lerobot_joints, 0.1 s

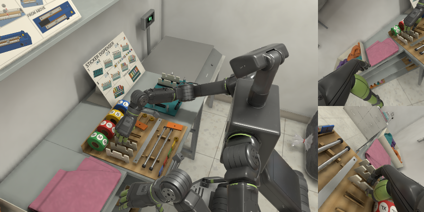R joints 61 5 -54 77 59 -72 -35, 544 87 844, 25 -2 -97, 10 100 0, 16, tips 15 32 125, 24 63 126, 7 63 126, -9 40 66, -21 39 59. L joints 140 107 -100 125 -91 95 -161, 311 440 1019, -1 0 -100, -100 0 1, 96, tips 15 12 123, 21 -106 124, 4 -106 125, -13 -107 122, -28 -104 102. Torso joints 328. Base. Camera 147 783 1792, 23 -70 -68, -95 -31 0
{"right_j1.pos": 61.1, "right_j2.pos": 5.4, "right_j3.pos": -53.5, "right_j4.pos": 76.8, "right_j5.pos": 59.4, "right_j6.pos": -72.1, "right_j7.pos": -34.8, "right_grip.pos": 17, "right_thumb_x.pos": 15.0, "right_thumb_y.pos": 31.6, "right_thumb_z.pos": 124.9, "right_index_x.pos": 23.9, "right_index_y.pos": 62.5, "right_index_z.pos": 125.7, "right_middle_x.pos": 6.6, "right_middle_y.pos": 62.6, "right_middle_z.pos": 125.5, "right_ring_x.pos": -9.5, "right_ring_y.pos": 39.8, "right_ring_z.pos": 66.3, "right_little_x.pos": -21.4, "right_little_y.pos": 39.2, "right_little_z.pos": 59.3, "left_j1.pos": 140.4, "left_j2.pos": 106.7, "left_j3.pos": -99.7, "left_j4.pos": 125.5, "left_j5.pos": -91.1, "left_j6.pos": 95.3, "left_j7.pos": -161.0, "left_grip.pos": 100, "left_thumb_x.pos": 15.1, "left_thumb_y.pos": 12.0, "left_thumb_z.pos": 123.1, "left_index_x.pos": 21.1, "left_index_y.pos": -105.7, "left_index_z.pos": 124.2, "left_middle_x.pos": 4.0, "left_middle_y.pos": -106.2, "left_middle_z.pos": 125.3, "left_ring_x.pos": -12.6, "left_ring_y.pos": -106.9, "left_ring_z.pos": 121.5, "left_little_x.pos": -28.2, "left_little_y.pos": -104.4, "left_little_z.pos": 102.2, "t1.pos": 327.7, "forward.pos": 0.0, "left.pos": 0.0, "turn_left.pos": 0.0}

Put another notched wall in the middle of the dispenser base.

{"right_j1.pos": 60.2, "right_j2.pos": 5.5, "right_j3.pos": -53.8, "right_j4.pos": 76.5, "right_j5.pos": 59.0, "right_j6.pos": -71.1, "right_j7.pos": -35.4, "right_grip.pos": 16, "right_thumb_x.pos": 15.2, "right_thumb_y.pos": 30.9, "right_thumb_z.pos": 124.9, "right_index_x.pos": 23.9, "right_index_y.pos": 62.5, "right_index_z.pos": 125.8, "right_middle_x.pos": 6.6, "right_middle_y.pos": 63.1, "right_middle_z.pos": 125.5, "right_ring_x.pos": -9.5, "right_ring_y.pos": 39.8, "right_ring_z.pos": 66.4, "right_little_x.pos": -21.6, "right_little_y.pos": 39.5, "right_little_z.pos": 59.0, "left_j1.pos": 140.4, "left_j2.pos": 106.7, "left_j3.pos": -99.7, "left_j4.pos": 125.5, "left_j5.pos": -91.1, "left_j6.pos": 95.3, "left_j7.pos": -161.0, "left_grip.pos": 100, "left_thumb_x.pos": 15.0, "left_thumb_y.pos": 12.0, "left_thumb_z.pos": 123.1, "left_index_x.pos": 21.1, "left_index_y.pos": -105.6, "left_index_z.pos": 124.2, "left_middle_x.pos": 4.0, "left_middle_y.pos": -106.2, "left_middle_z.pos": 125.3, "left_ring_x.pos": -12.6, "left_ring_y.pos": -106.9, "left_ring_z.pos": 121.5, "left_little_x.pos": -28.2, "left_little_y.pos": -104.4, "left_little_z.pos": 102.2, "t1.pos": 327.7, "forward.pos": -0.2, "left.pos": 0.1, "turn_left.pos": 0.0}
